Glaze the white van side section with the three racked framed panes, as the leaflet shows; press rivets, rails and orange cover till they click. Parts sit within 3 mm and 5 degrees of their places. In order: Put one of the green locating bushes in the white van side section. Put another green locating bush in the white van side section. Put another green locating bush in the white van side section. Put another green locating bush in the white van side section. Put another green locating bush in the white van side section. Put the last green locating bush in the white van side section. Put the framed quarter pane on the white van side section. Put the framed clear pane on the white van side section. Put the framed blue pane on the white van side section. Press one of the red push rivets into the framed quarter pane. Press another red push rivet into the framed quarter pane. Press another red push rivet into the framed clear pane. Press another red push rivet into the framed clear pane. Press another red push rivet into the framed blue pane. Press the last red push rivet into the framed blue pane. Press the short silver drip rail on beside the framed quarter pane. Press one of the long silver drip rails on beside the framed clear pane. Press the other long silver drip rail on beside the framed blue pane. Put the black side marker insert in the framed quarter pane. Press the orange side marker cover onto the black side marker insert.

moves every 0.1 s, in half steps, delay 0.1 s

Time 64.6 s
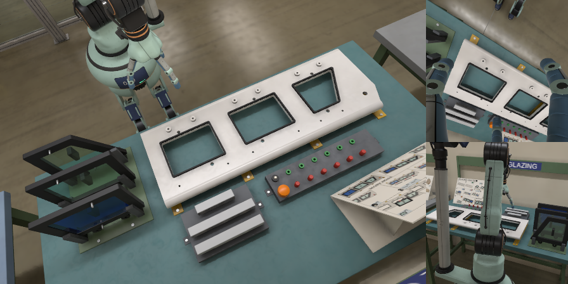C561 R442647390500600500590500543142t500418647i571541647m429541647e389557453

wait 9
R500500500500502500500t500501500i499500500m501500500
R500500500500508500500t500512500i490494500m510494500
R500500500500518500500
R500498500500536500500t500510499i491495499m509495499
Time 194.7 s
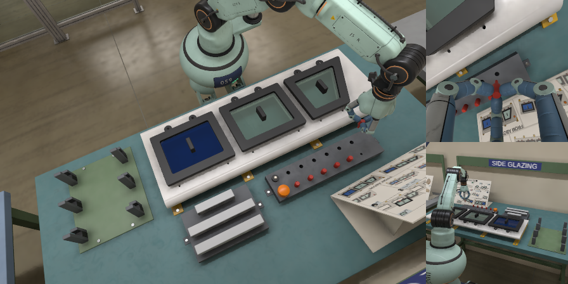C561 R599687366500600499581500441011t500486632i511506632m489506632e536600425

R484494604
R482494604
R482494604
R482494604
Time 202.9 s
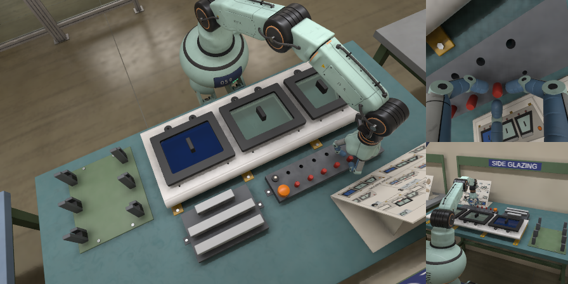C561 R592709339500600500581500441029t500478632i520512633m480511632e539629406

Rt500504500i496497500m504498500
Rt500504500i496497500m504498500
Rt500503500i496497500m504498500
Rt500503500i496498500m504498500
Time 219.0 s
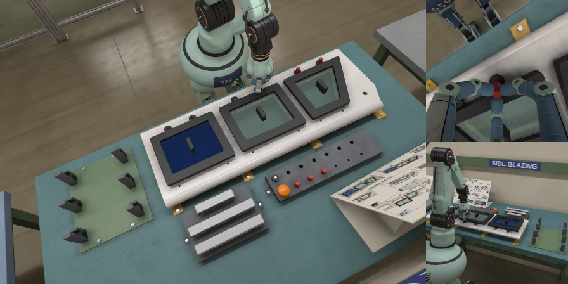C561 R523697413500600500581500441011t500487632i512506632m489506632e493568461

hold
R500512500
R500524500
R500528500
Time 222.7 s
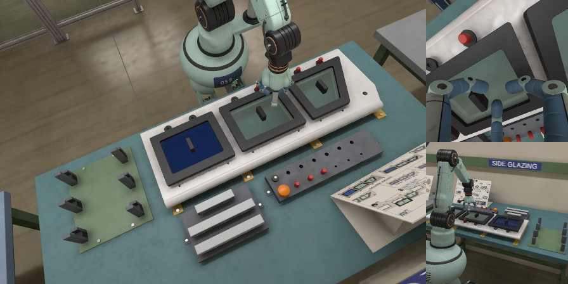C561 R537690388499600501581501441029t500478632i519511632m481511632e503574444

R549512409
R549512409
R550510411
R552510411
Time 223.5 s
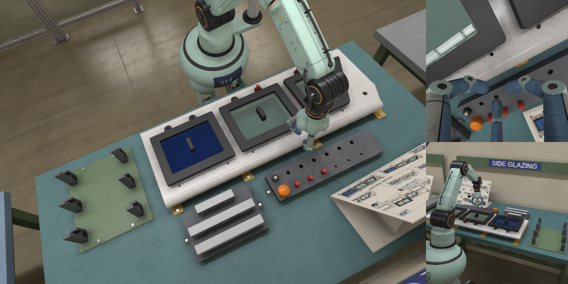C561 R559695349499600501581501441029t500478632i519511632m481511632e520598415

R546516414
R544524421
R532536444
R518548469
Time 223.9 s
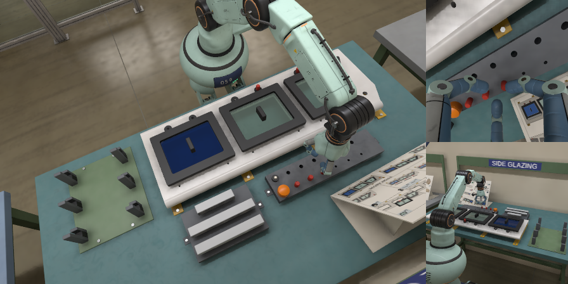C561 R568699332499600501581501441029t500478632i519511632m481511632e527618403

R506548488
R501542496
R500526498
hold
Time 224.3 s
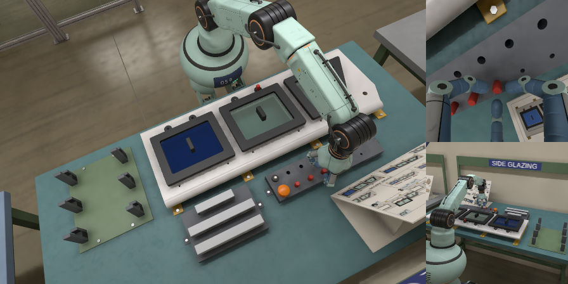C561 R570709329500600501581501441029t500478632i519511632m481511632e528623401

hold
hold
Rt500504500i497498500m503499500
Rt500505500i496498500m504498500
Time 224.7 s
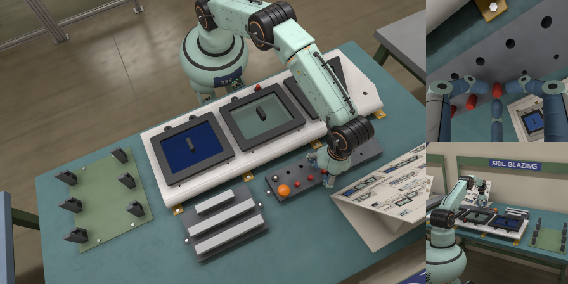C561 R570709329500600500581500441028t500478632i519511632m481511632e528623401

Ri496498500
Rt500503500i496497500m504497500
Rt500503500i496497500m504497500
Rt500503500i496497500m504498500
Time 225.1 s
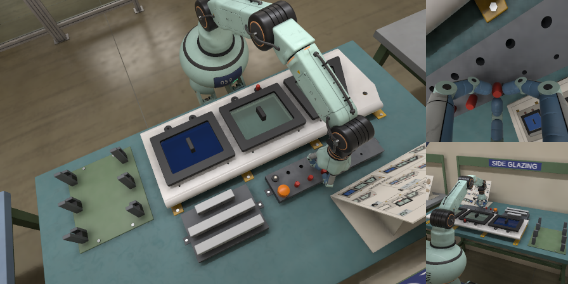C561 R570709329500600500581500441017t500484632i514508632m486508632e528623401

Rt500503500i496498500m504498500
Rt500501500i500500501m500500501
Rt500502498i496498497m504498497
Rt500505496i491495493m509495493
Rt500509494i487492489m513492489
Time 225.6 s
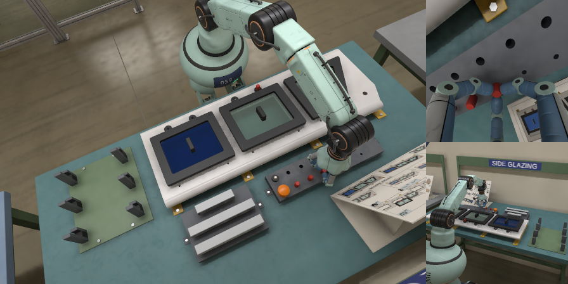C561 R570709329500600500581500441012t500486632i512507632m488507632e528623401

Rt500508495i488493491m512493491
hold
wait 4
R500484500
R500464502
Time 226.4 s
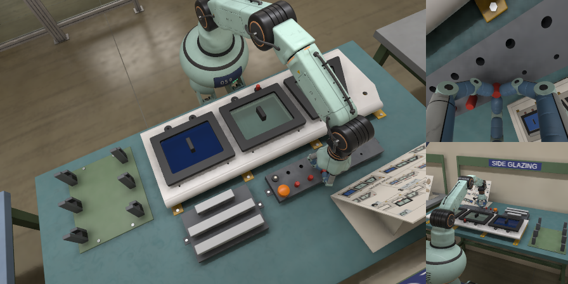C561 R570709329500600500581500441011t500486631i511506632m489506631e528622401

R496444509
R490432521
R478426538
R463428553
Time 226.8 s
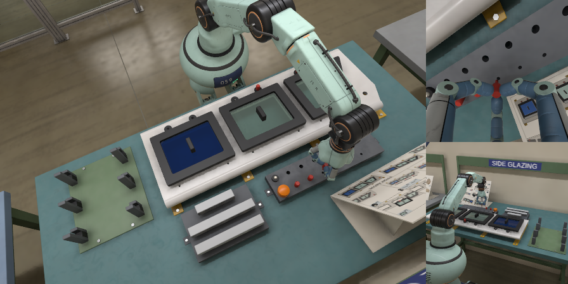C561 R568697332500600500581500441011t500486631i511506632m489506631e525611407

R445448566
R432474571
R424490572
R422492575
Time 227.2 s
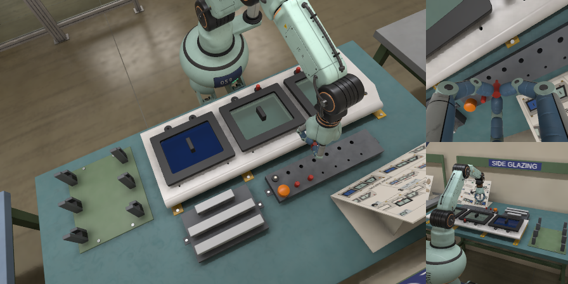C561 R556687346500600500581500441011t500486631i511506632m489506631e515591419

R422492575
R422494575
R424494574
R424494574
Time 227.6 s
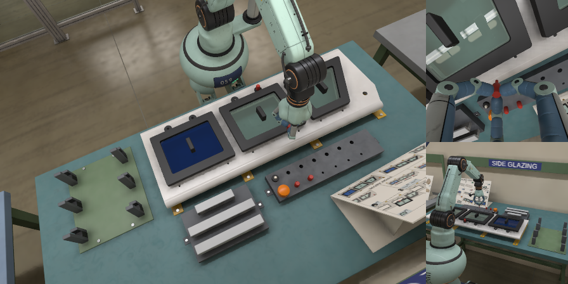C561 R539686363500600500581499441011t500486631i511506632m489506631e505579433

R422494575
R422494575
R421494575
R422494575
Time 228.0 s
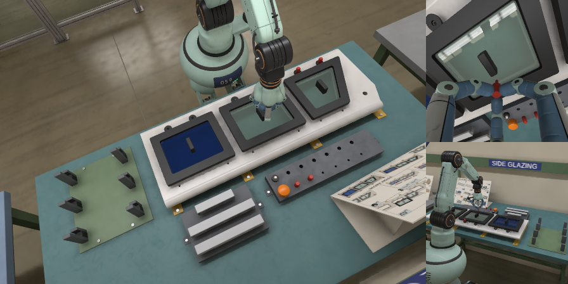C561 R522685379501600500581499441011t500486631i511506632m489506631e497571448

R424494572
R426498572
R438514563
R453532554
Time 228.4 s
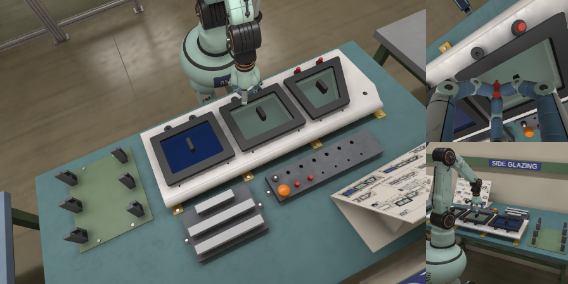C561 R506684395501600500581499441011t500486631i511506632m489506631e492567463

R470540540
R483538526
R492526512
hold
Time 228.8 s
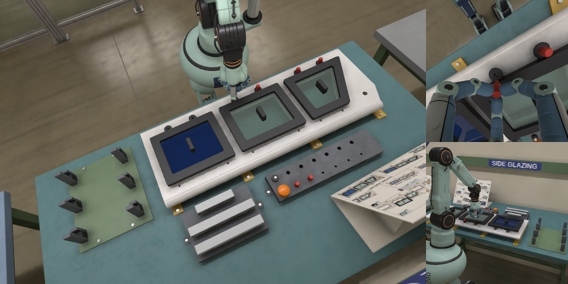C561 R500692403500600500581500441011t500486631i511506632m489506631e492567463

hold
R500500500
Rt500509494i487493490m512493491
R500504500t500512492i484491486m515490487
R500508500i483490486m516490487
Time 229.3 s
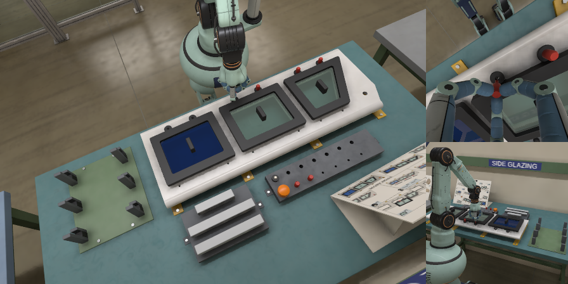C561 R500693403500600500581500441011t500486631i511506632m489506631e492567462

R500512500
R500512500
R500510500
R500510500
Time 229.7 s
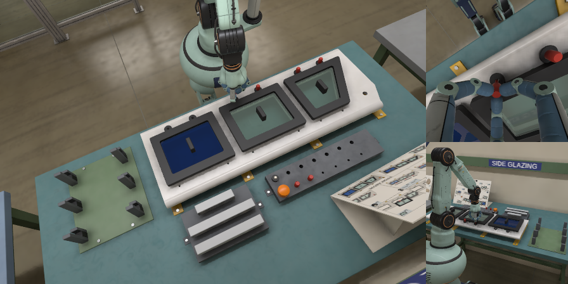C561 R500695403500600500581500441011t500486632i511506632m489506632e493568460

R500510500
hold
hold
R500510500
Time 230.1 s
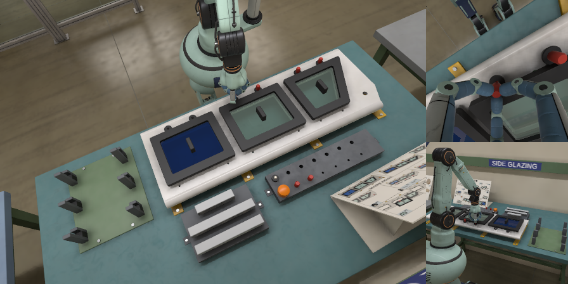C561 R500697403500600500581500441011t500486632i511506632m489506632e493568459

R500522500
R500528500
R498524500
R498522502t500512492m517491486
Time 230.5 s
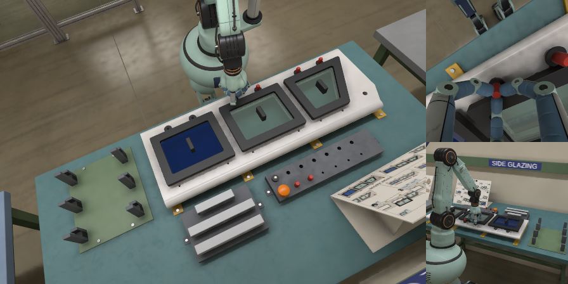C561 R500700403500600500581500441011t500486631i512506631m489506631e494569456

R498518502
R498506502
R498496502
R498494502
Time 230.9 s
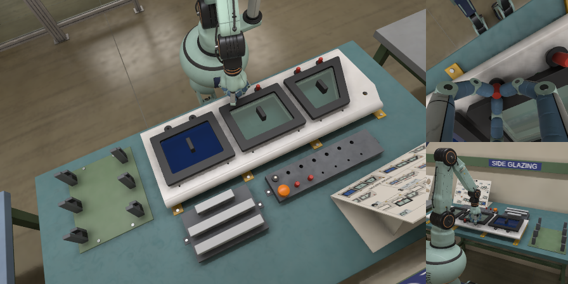C561 R500700403500600500581500441011t500486631i512506631m489506631e493569456

hold
hold
R500500500
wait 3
Rt500507496i489493492m511494492
Rt500501499i498499499m502499499
Rt500498500i501501500m499501500
Rt500496500i503502500m497502500
Rt500492501i507504500m493504500
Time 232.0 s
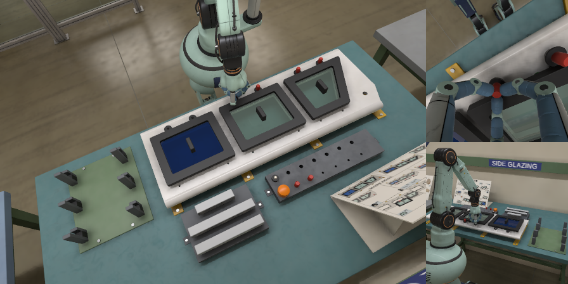C561 R500699403500600500581500441013t500485631i513507632m488507632e493568456

Rt500492501i508504500m492504500
Rt500496501i505503501m494503501
Rm498501501
R500490500
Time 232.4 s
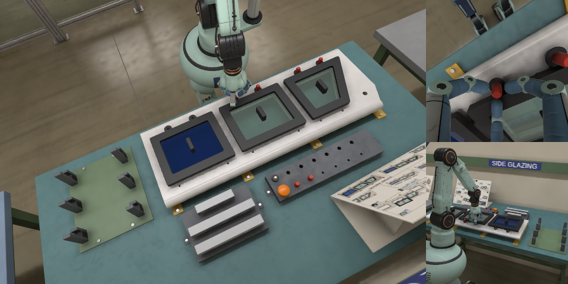C561 R500700403500600500581500441029t500477632i519511632m481511632e493569456

R500468500
R506452492
R521450473
R536460449
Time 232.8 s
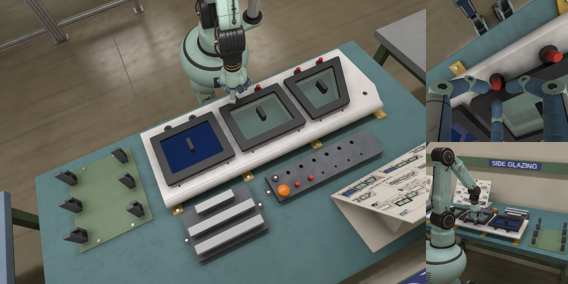C561 R501692402500600500581500441029t500478633i520511633m481511633e492567462

R550486431
R560504419
R563512416
R563512416
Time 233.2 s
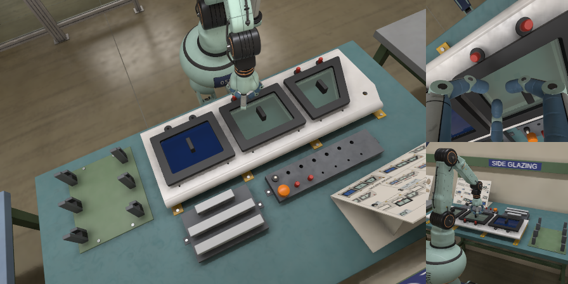C561 R512689386499600501581501441029t500478633i520511633m481511633e497571448

R563512416
R563510414
R561510417
R561512417
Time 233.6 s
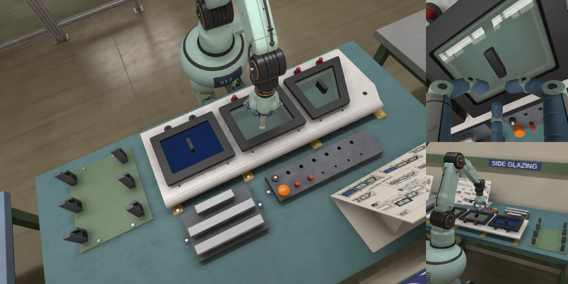C561 R526692368499600501581501441029t500478633i520511633m481511633e503579432

R561512417
R561512417
R563512414
R561512415
